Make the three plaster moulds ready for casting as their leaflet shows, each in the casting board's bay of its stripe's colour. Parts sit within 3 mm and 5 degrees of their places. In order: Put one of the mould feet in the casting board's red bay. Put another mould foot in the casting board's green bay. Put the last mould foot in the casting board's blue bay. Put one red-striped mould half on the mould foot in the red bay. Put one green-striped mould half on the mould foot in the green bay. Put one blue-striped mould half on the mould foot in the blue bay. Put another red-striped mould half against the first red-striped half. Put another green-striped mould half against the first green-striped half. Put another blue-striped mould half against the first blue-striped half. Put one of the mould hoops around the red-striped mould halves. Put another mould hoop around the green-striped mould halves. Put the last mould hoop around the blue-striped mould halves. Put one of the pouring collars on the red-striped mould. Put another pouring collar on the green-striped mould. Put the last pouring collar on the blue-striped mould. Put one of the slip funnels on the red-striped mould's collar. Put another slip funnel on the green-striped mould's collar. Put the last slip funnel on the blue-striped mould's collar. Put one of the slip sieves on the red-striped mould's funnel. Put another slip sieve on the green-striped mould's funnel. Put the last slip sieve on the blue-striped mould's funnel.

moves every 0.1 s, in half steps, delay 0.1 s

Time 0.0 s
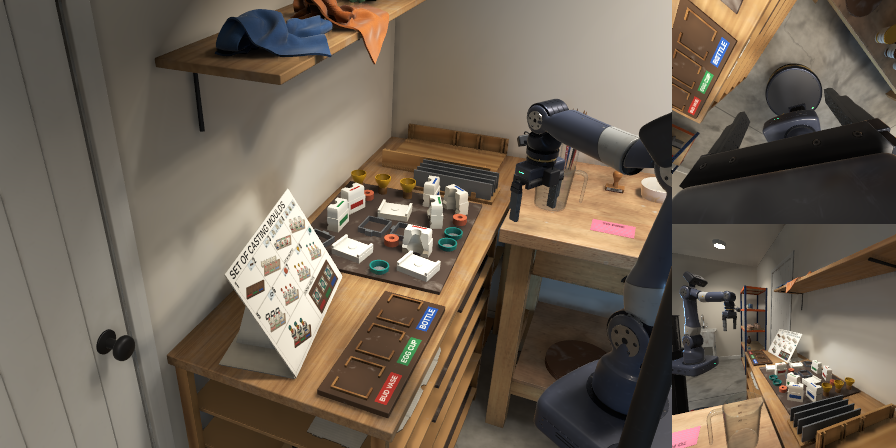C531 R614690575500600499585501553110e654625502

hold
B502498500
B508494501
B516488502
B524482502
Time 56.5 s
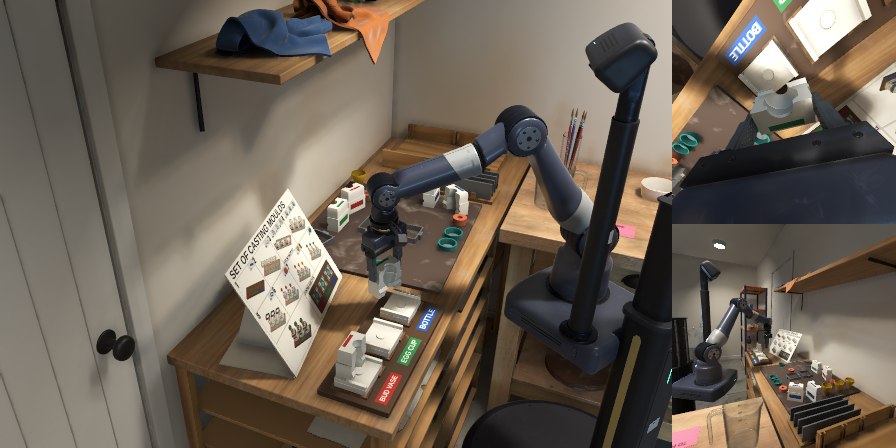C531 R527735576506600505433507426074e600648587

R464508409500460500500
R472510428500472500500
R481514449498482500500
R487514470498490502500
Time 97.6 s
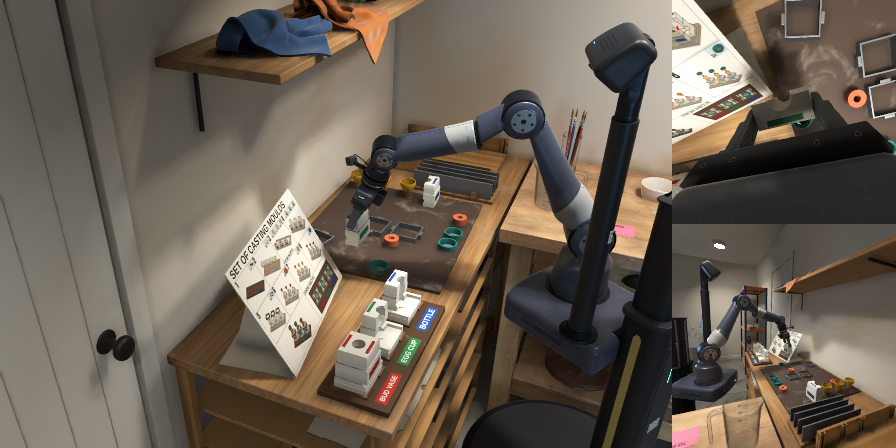C531 R514724625470594517542496591074e610639605

R527482380502500500500
R529484379
R530484381
R529482379502498500500
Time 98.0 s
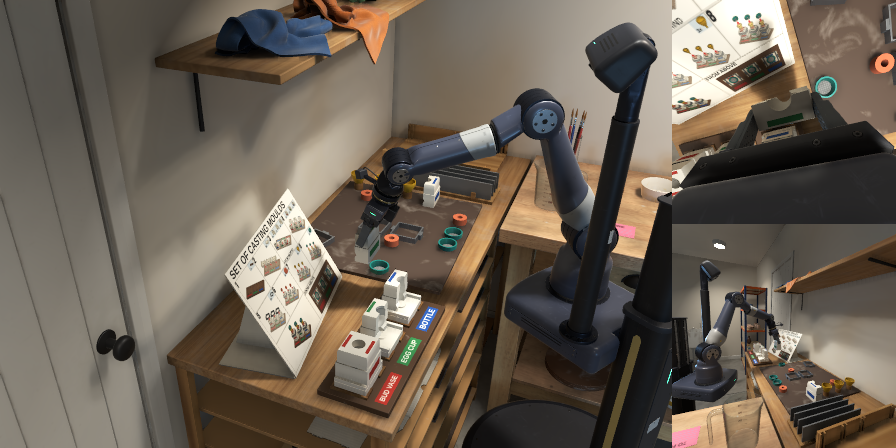C531 R520721599471594519542495590074e616636595

R528484382
R527484380
R528486382500500498500
R530492381
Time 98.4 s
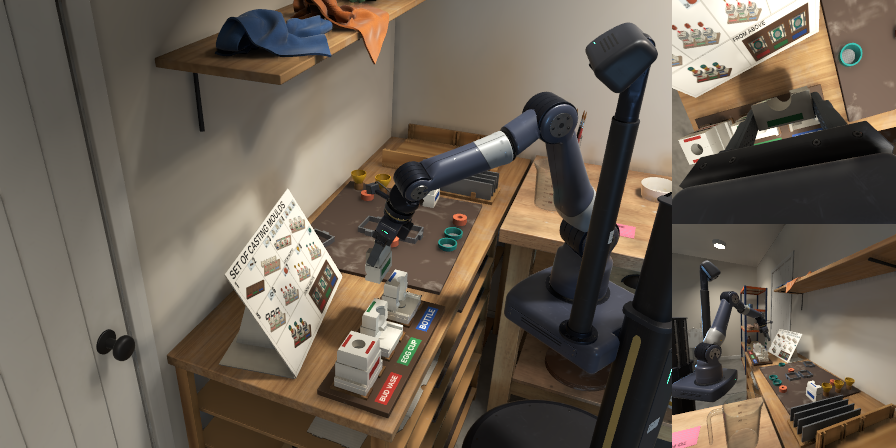C531 R526718573471594520542493591074e618636586

R528502382500500500500
R525528396
R519554418
R513570454
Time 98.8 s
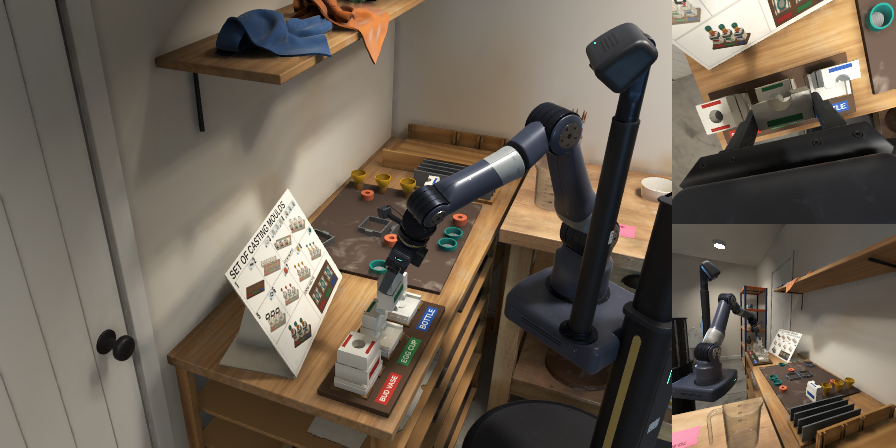C531 R530724551472594521542493591074e616639576

R507572484
R502558502500498500500
R501540504
R500516502500500500500
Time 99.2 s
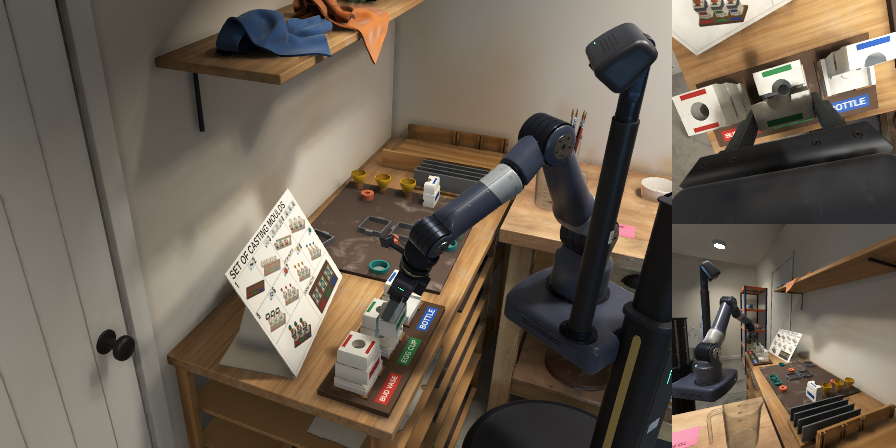C531 R531738549472594521541492591074e613642573

R502504502
hold
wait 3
R501498504
hold
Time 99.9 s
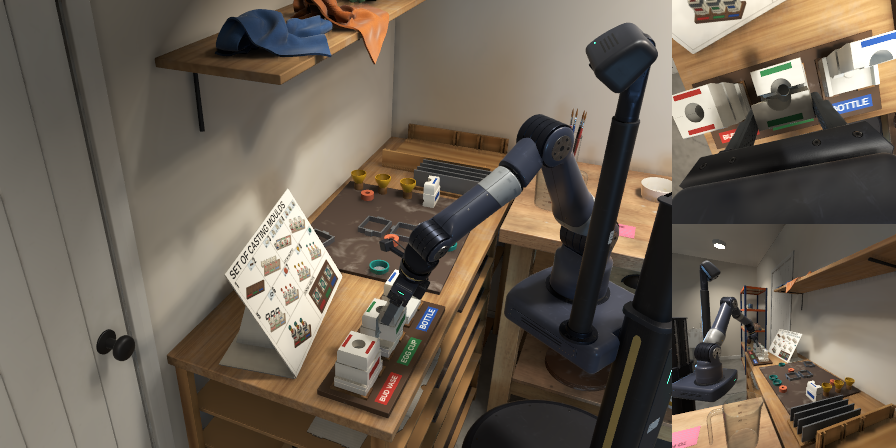C531 R531738549472594521541492591074e612643573

R501498504
hold
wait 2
R504510501
R504522499
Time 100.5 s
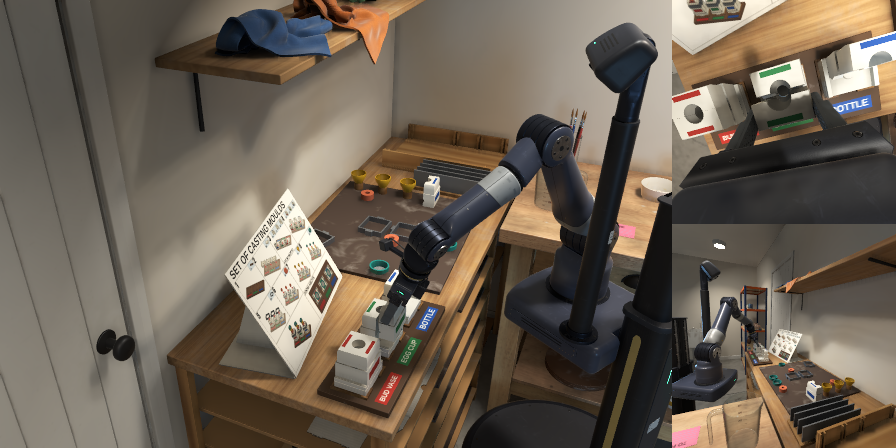C531 R531738549472594521541493591074e612643573

R503522497
R501516496498500500500
R502512500496500501500
R503510503493500504500
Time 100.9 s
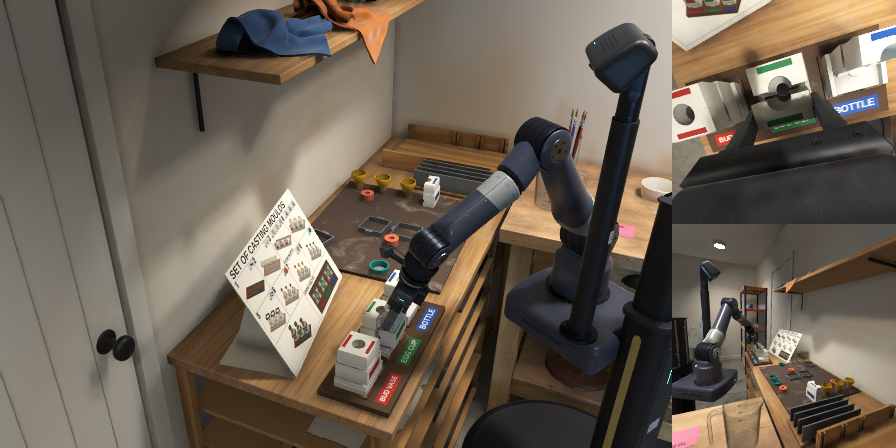C531 R531743548472594520541493591074e611644572

R503508505491500504500
R503506505493500504500
hold
R502498502
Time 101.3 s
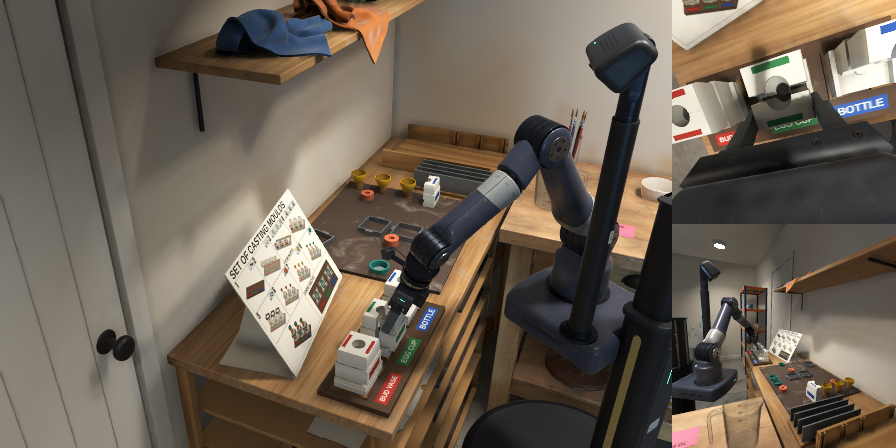C531 R531745549469594515542499591074e611643574

R502498502498500500500
hold
hold
hold
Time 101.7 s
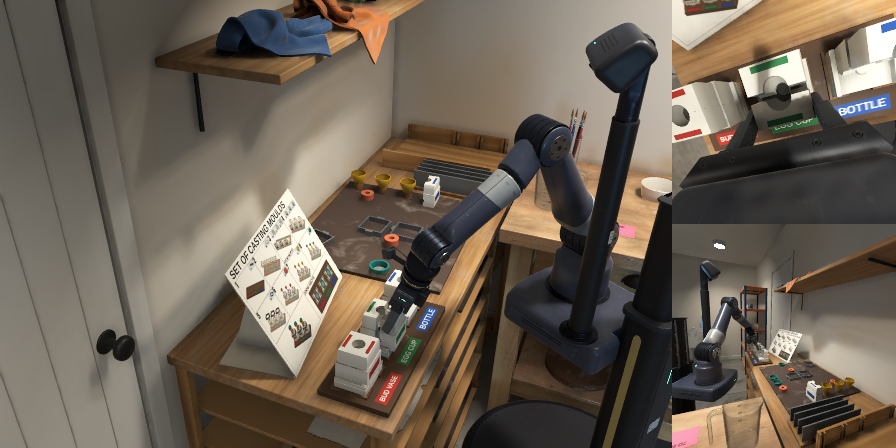C531 R531745549469594514542500591074e612643574

hold
hold
R502500502
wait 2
R495500503500500502500
R489500506
R487500507
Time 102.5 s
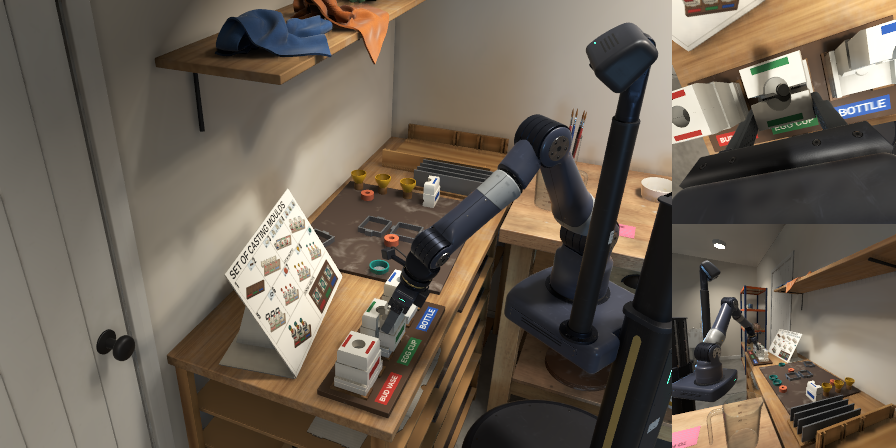C531 R530745550469594515542499591074e611643574

R491500506
R495500503
hold
hold
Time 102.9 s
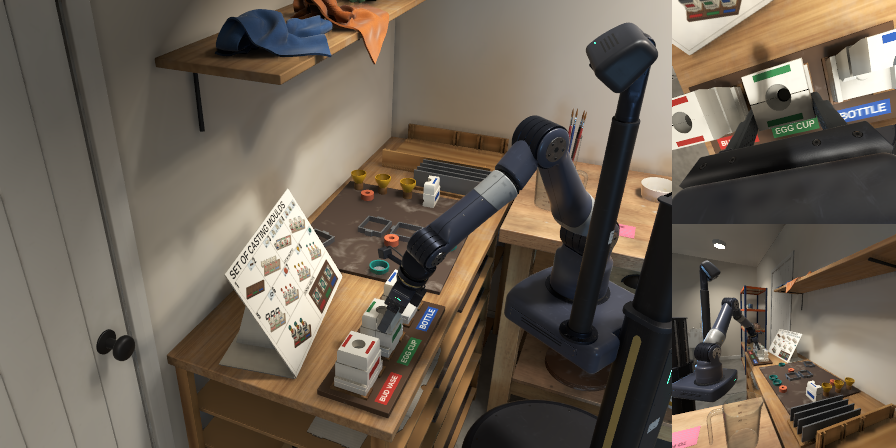C531 R529745550469594515542499591074e610644574

hold
R500500502500498502518
hold
hold
hold
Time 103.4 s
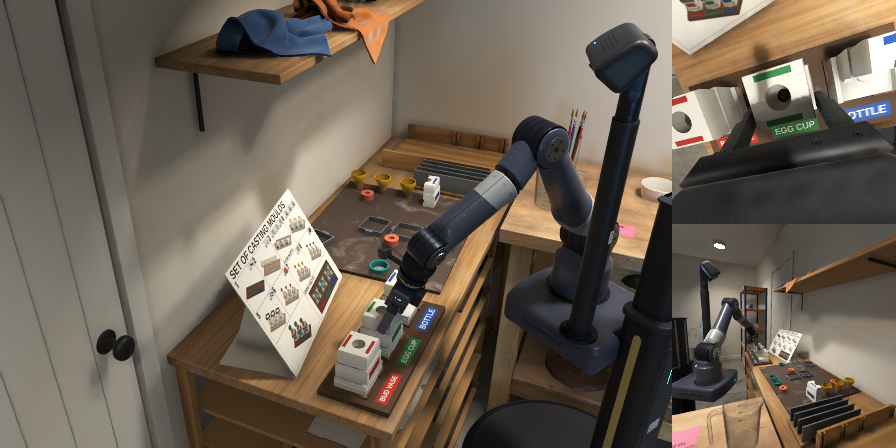C531 R529746550468594515541499591092e610644574

hold
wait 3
R500480502
R500456502
R504426509
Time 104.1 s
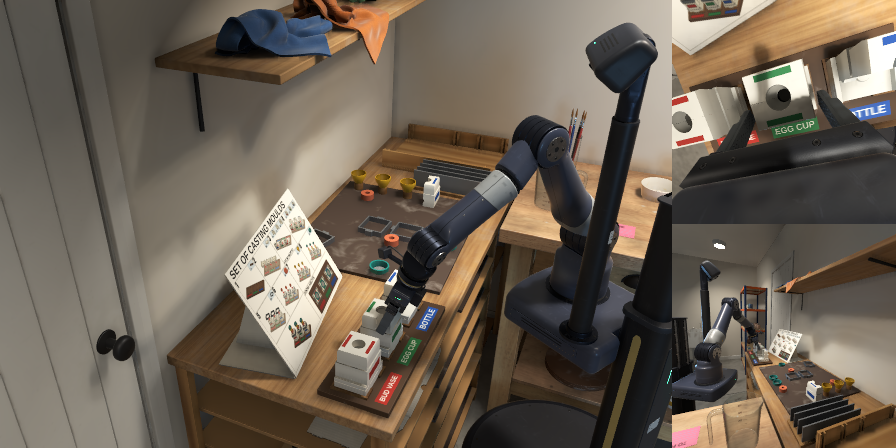C531 R529743550468594515541499591092e612642575

R507406525
R514406556500502498500
R522420585497500497500
R527446609497500495500
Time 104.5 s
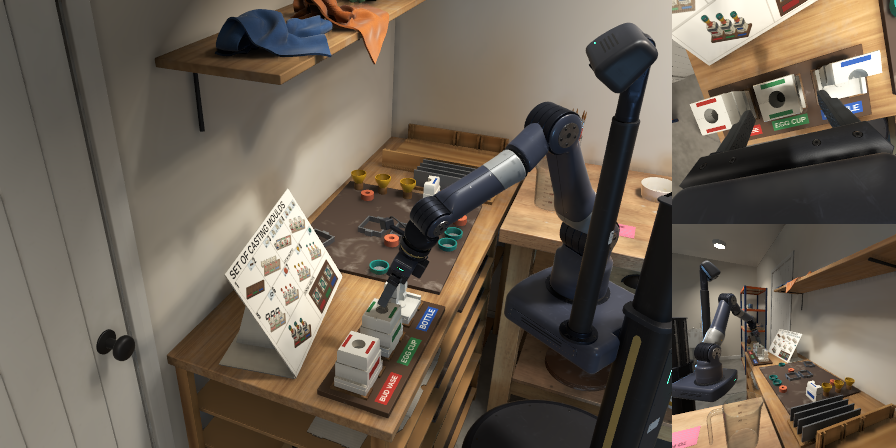C531 R531724559469594514541500591092e622635584

R532466620499500494500
R533486624499500494500
R534494628499500494500
R533502626499498494500
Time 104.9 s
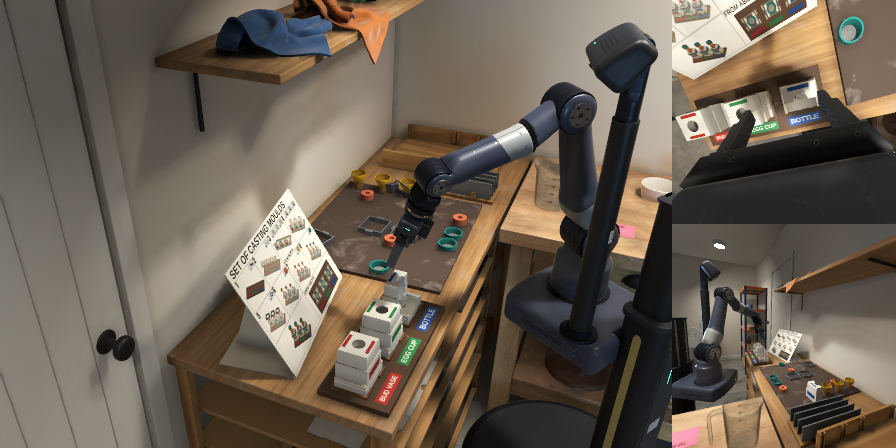C531 R538718584472595512541501591092e631630595

R533508626498498492500
R533512626498500492500
R533512626498500492500
R535512625498500492500
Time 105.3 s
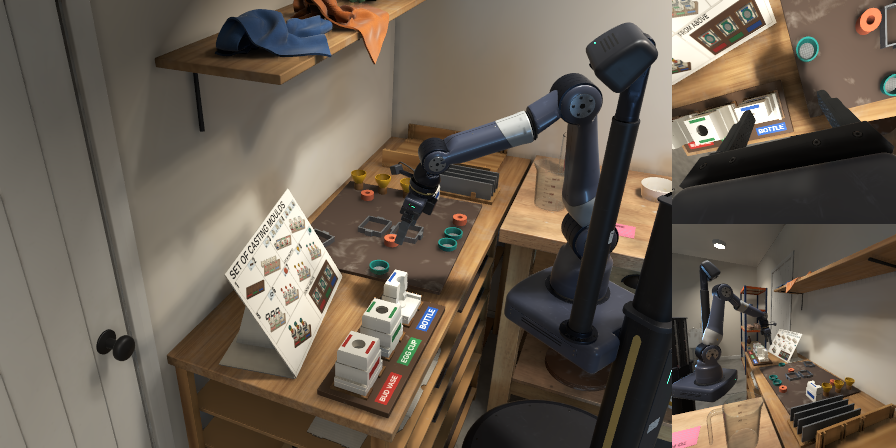C531 R545720611477597509540501592092e635628602

R535514625498500492500
R535514623498498492500
R535514623500498492500
R535514625500500492500
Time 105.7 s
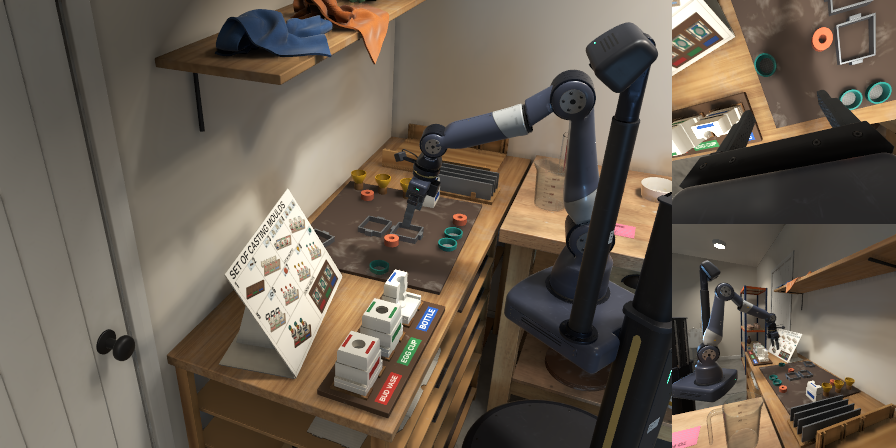C531 R552723638482598506538501592092e634629609

R535514623498500492500
R535514625498500492500
R535514625498500492500
R533514624498500492500
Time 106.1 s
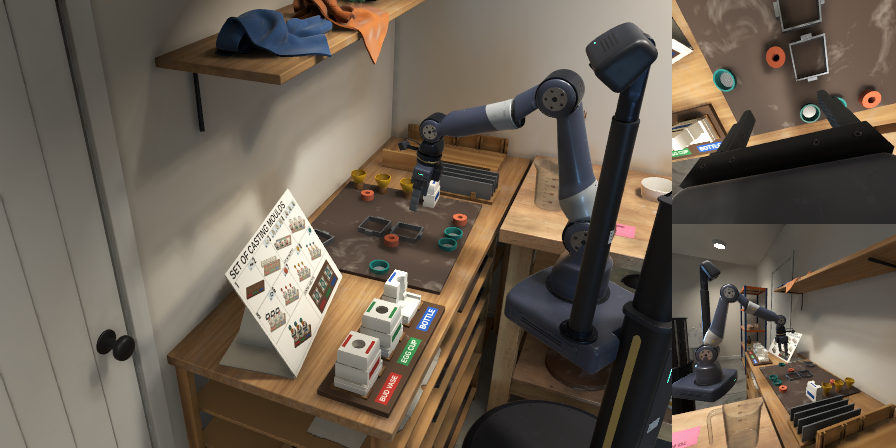C531 R560726664488599504538501593092e629633621

R533514624498498492500
R535514623498498492500
R535516625498500492500
R534516622500500492500
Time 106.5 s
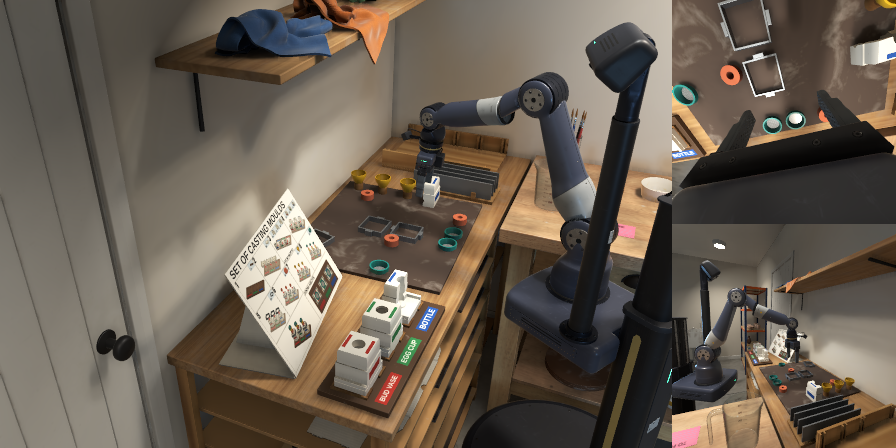C531 R567729691493600502537501593092e624640636

R534516622501500494500
R534518620499500494500
R533522616499500494500
R528522600
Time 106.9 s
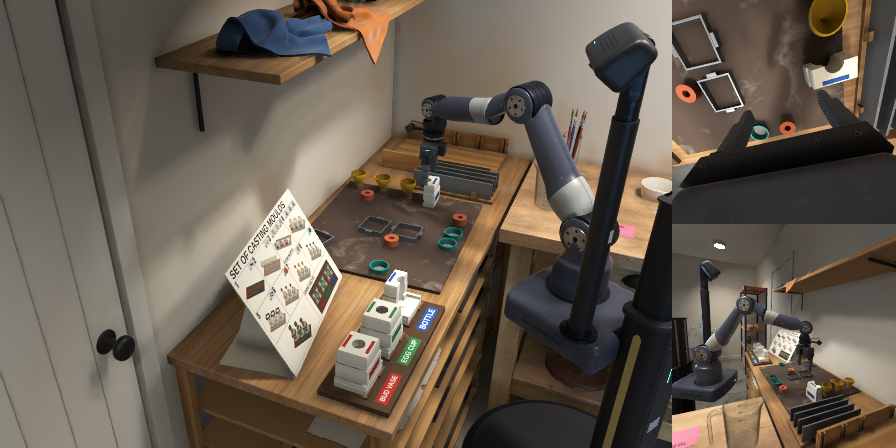C531 R574733718498600500537501593092e621653653

R523522581502500498500
R516520554
R509520533
R505510515500500500500
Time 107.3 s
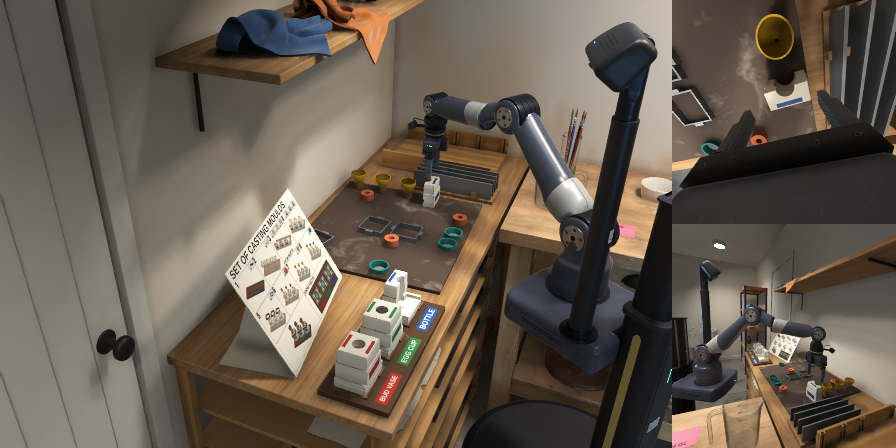C531 R578738733500600500536500593092e620662663

hold
hold
hold
hold
hold
